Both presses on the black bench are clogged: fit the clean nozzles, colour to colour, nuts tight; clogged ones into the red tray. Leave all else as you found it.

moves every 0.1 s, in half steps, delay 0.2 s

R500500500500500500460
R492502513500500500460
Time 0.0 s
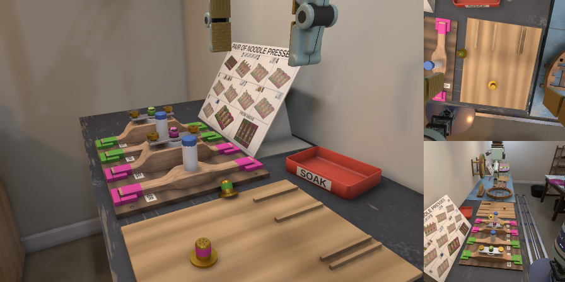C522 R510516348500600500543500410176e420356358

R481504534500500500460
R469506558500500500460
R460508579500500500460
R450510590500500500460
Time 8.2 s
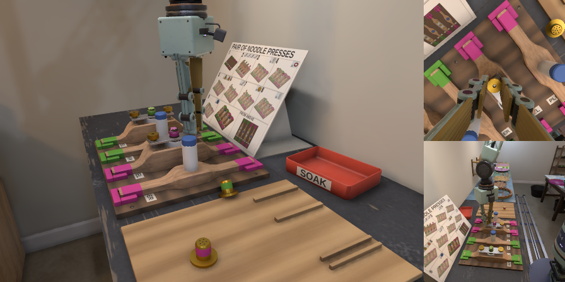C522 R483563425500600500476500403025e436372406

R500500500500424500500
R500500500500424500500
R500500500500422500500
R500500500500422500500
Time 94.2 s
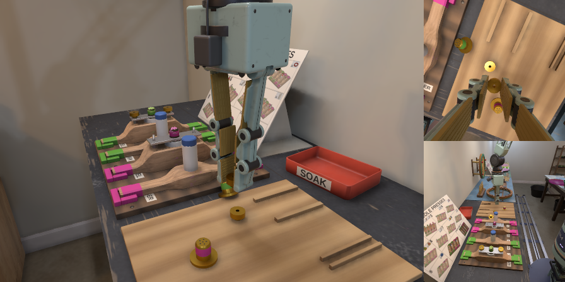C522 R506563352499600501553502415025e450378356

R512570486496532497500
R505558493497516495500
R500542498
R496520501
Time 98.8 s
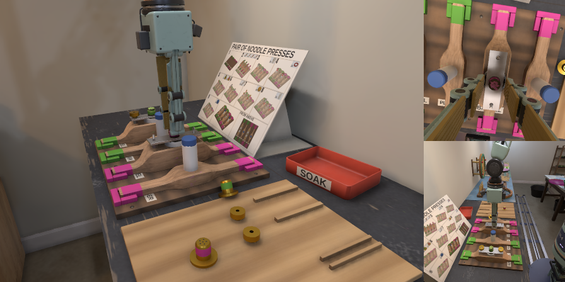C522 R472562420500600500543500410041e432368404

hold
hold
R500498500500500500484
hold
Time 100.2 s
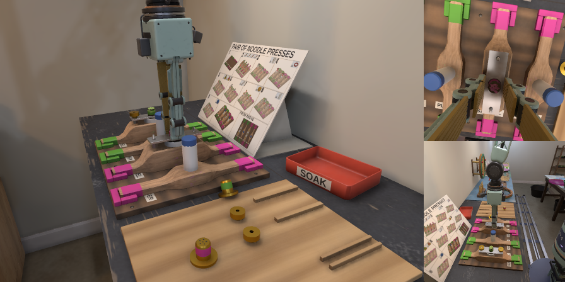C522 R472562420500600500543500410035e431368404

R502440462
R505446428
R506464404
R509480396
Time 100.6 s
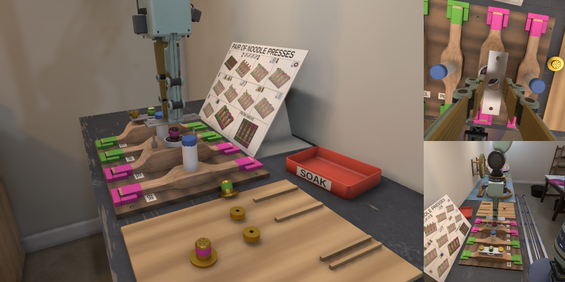C522 R473550412501600500543500410035e422359394

R510496392
R506506392
R506518394
R507528396
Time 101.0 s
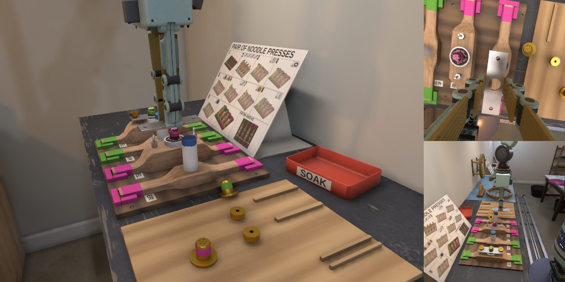C522 R475548388500600502543502410035e422357379

R509544400
R506558408
R505574424496502499500
R503586440
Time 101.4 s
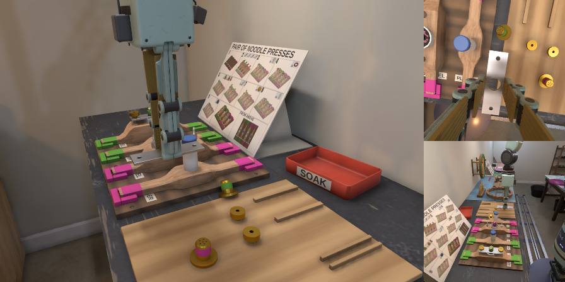C522 R476557367500600502543502410035e432363366

R504592462
R501588480
R499568494
R500544500
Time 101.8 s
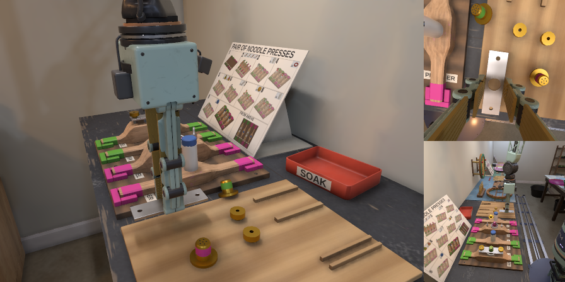C522 R477576357499600501542502409035e449377358

R498518502
R498506500
hold
hold
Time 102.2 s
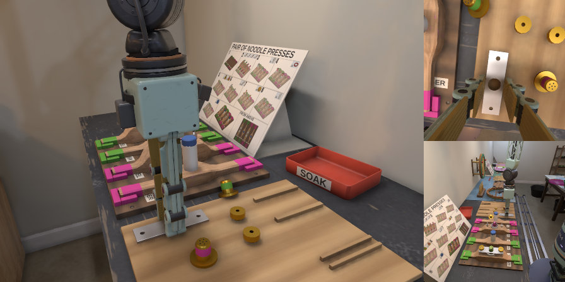C522 R476581357500600500543500410035e454381358

hold
hold
R502502500
hold
hold
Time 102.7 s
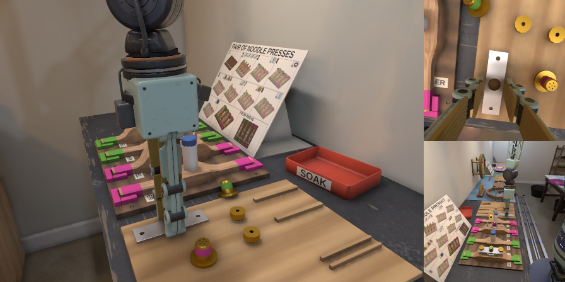C522 R477581357500600500542500409035e454381358

hold
R500504502500500500510
R500504502500500500505
hold
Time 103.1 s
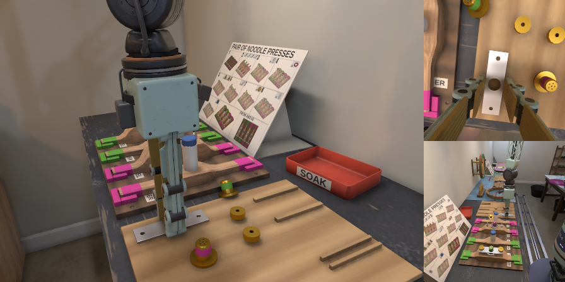C522 R477581357500600500543500409035e454381359

hold
R500500500
hold
hold
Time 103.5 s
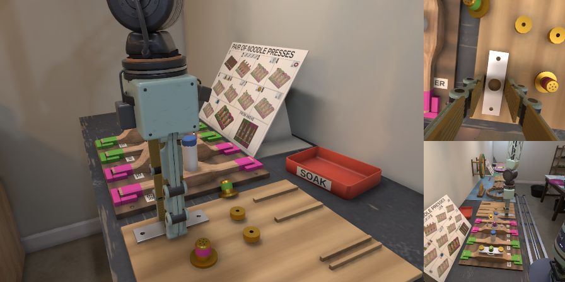C522 R477582357500600500543500409041e454382359

hold
hold
hold
hold
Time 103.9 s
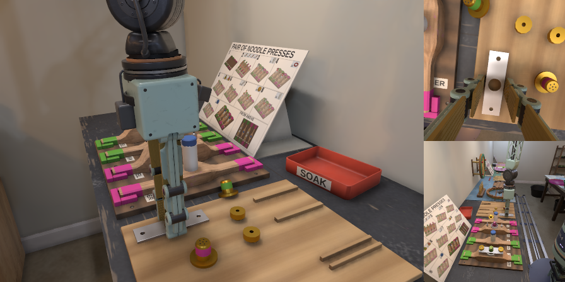C522 R477582357500600500543500410041e454382359

R500498500
hold
hold
hold
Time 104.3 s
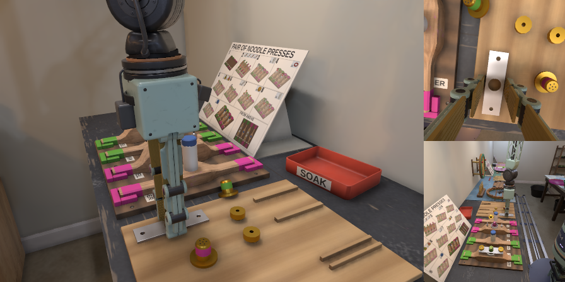C522 R477582357500600500543500410041e454381359

R500476500
R499450504
R497424518
R497416534
R496416554
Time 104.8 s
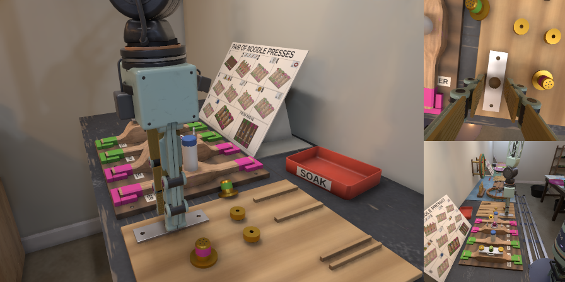C522 R476574358501600500542500409041e445373360

R496426570
R495442586
R492454594
R491466600
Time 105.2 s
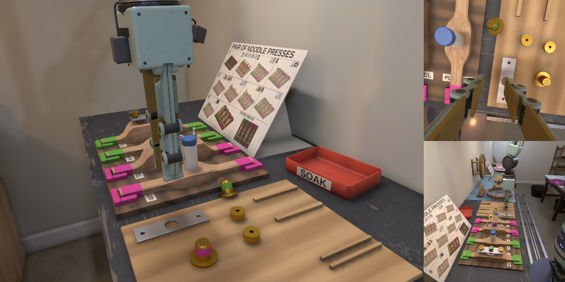C522 R476557371501600499542499409041e430362372

R493476604
R492484608
R492492608
R492502606
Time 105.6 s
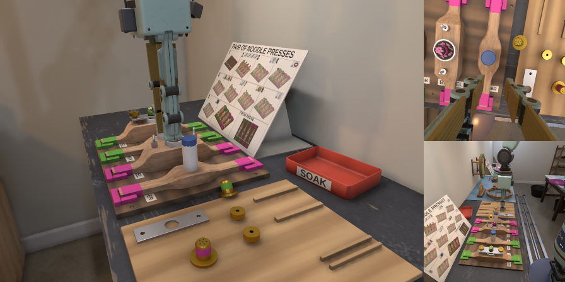C522 R474550393501600498542498409041e423358386

R493512602
R494522580
R494524552
R496518526
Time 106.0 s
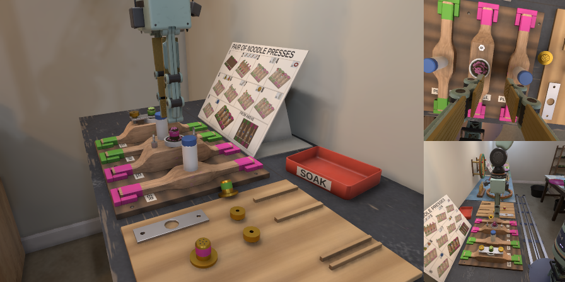C522 R472550415501600498542498409041e423361399

hold
hold
hold
R502524502
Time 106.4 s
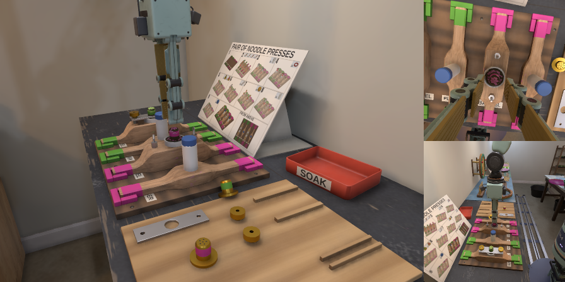C522 R472553420500600499543499409041e424362401

R502546502
R502550502
R500534500
R500518500
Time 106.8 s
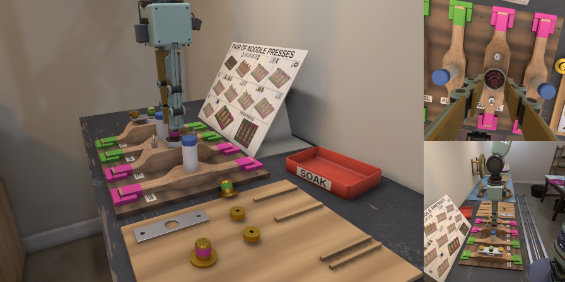C522 R472560420500600500543500409041e431367403

hold
hold
R500498500500500500473
hold
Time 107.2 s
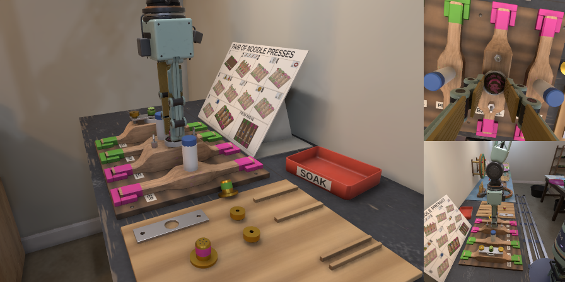C522 R472563420500600500543500410041e433369404

hold
hold
hold
hold
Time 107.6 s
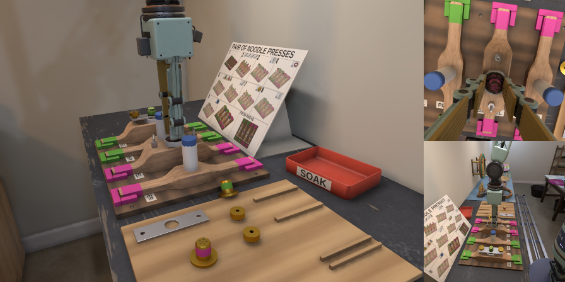C522 R472563420500600500543500409022e433369404

hold
hold
R500476500
R503452496
R509428481
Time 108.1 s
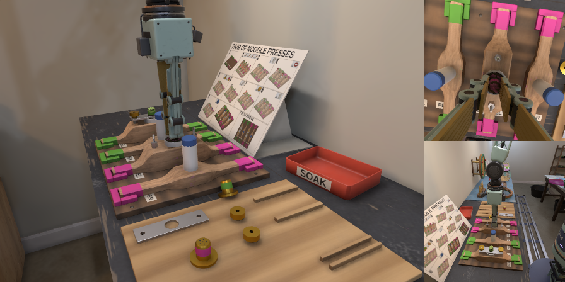C522 R472563420500600500543500409022e431367403

R519422464500498500500
R533432442500496502500
R547454426498496502500
R563476418498496502500
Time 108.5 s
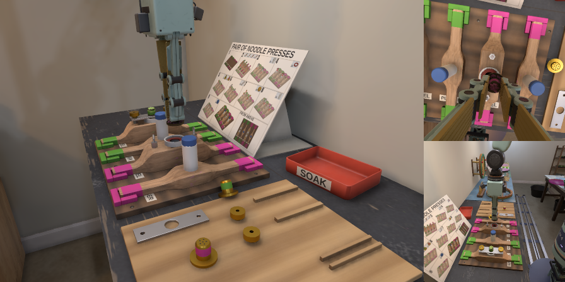C522 R475547414501600501544500410022e421358393

R568490421498496500500
R577502429496496497500
R584512436496494497500
R591518447
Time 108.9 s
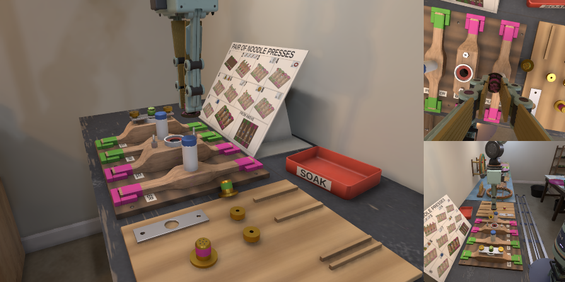C522 R489542398499600502547502412022e426360382

R595524459496496497500
R601528473497494495500
R604530483497494495500
R602532493497496495500
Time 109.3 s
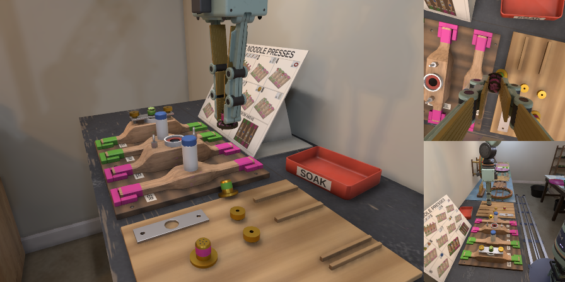C522 R508546387498600501550502413022e440369378

R601536503499496494500
R600538511499496494500
R599538517499496494500
R599540525499494494500
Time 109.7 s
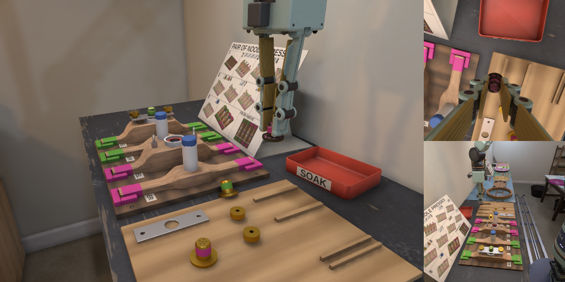C522 R530553386497600500553502415022e455383378

R597540528501494494500
R592544532501496494500
R586546533501496494500
R568544530
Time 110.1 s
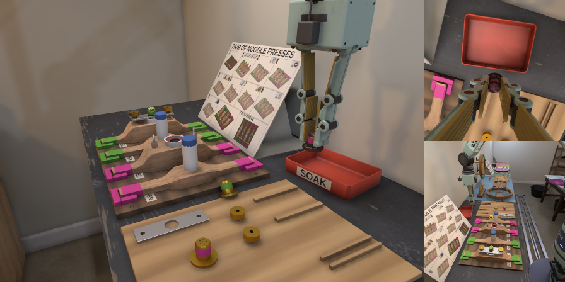C522 R552560391497600500556501417022e468399382

R545538521501498494500
R521522511
hold
R500502500
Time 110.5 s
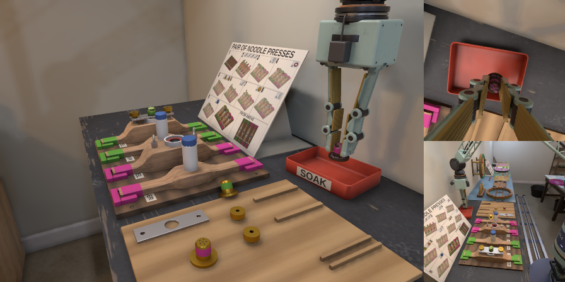C522 R564569397498600499558501418022e475409385

hold
hold
hold
R503516494
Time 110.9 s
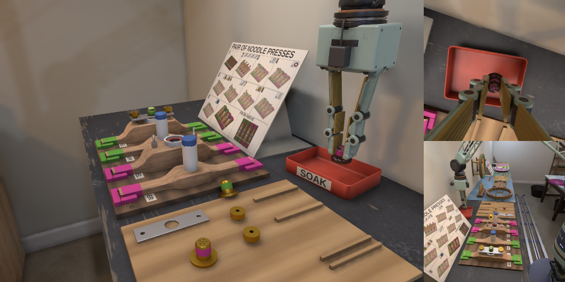C522 R565569397500600500558500418022e475408385

R504532488
R503544490
R501544496
R500534500
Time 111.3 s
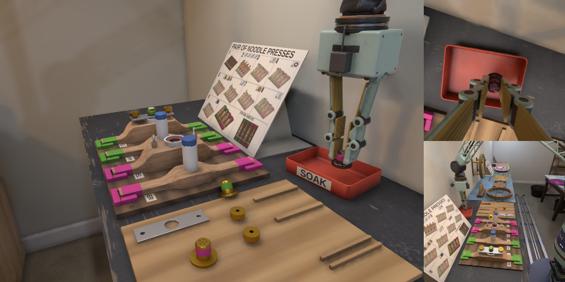C522 R565574395499600500558500418022e478412384

R500524500
R500508500
hold
hold
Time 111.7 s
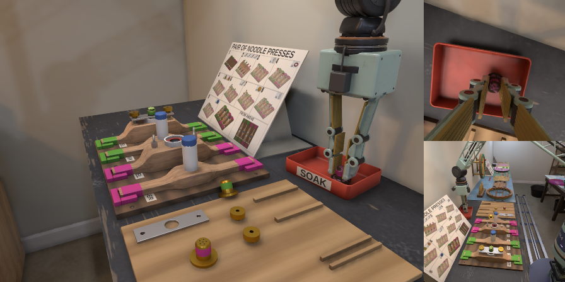C522 R565581395500600500558500418022e480415384

R500502500500500500519
hold
hold
hold
hold
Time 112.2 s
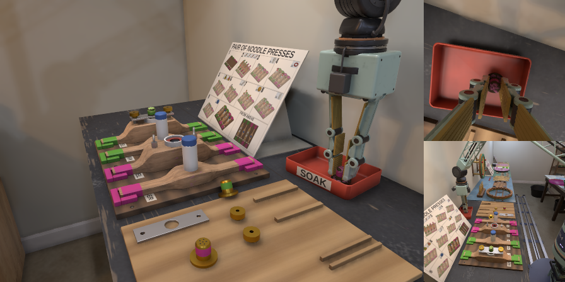C522 R565581395500600500558500418026e480416384

hold
hold
hold
R500476500
R494454497
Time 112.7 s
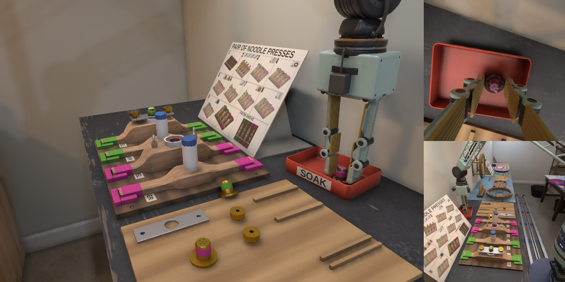C522 R565581395500600500558500418041e480416384

R473444480
R449454460500502500500
R433466446500504502500
R422476440500506502500
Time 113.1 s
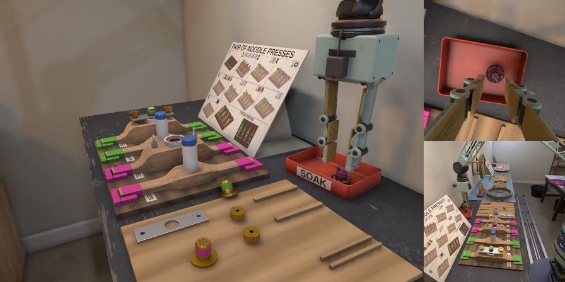C522 R559571391501600500557499418041e473405381

R419488435499506504500
R415488435499506504500
R419492435499506504500
R419492435499506504500
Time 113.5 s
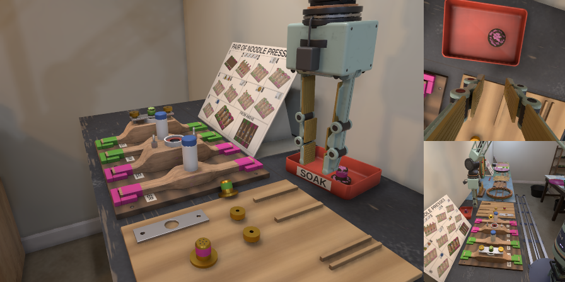C522 R542567377502600500554499416041e464392373

R417494433499506504500
R417496435499506506500
R419498435497506506500
R419500435497506504500
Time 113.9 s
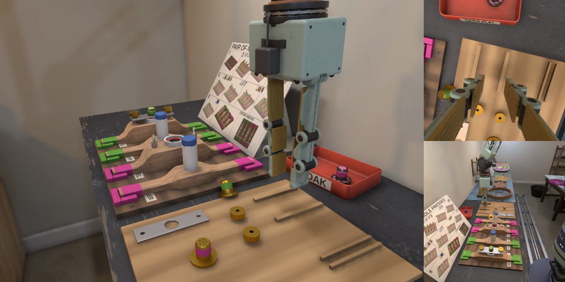C522 R523565363502600501550500413041e456383364

R417500435499506504500
R417502435499506504500
R421506436497506504500
R422510440497506504500
